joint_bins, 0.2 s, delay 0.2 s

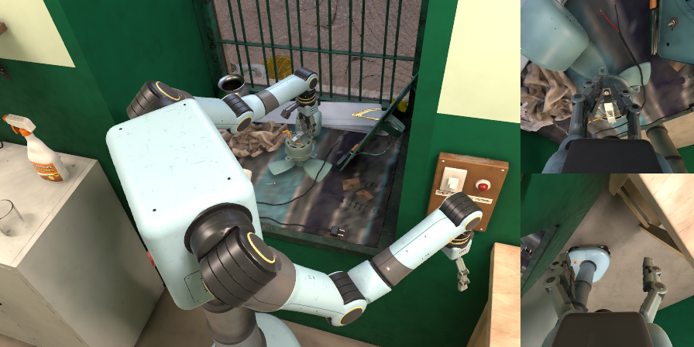R joints 30 0 86 0 -115 0, 516 -241 248, 0 0 -100, 0 -100 0, 104. L joints 39 24 41 19 -82 -11, 536 490 133, 1 0 -100, 12 -99 0, 16. Torso joints 553. Camera -49 -677 1342, 21 65 -73, 90 -43 -12

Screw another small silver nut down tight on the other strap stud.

128 128 128 128 128 128 255 127 128 130 129 127 107 20 128
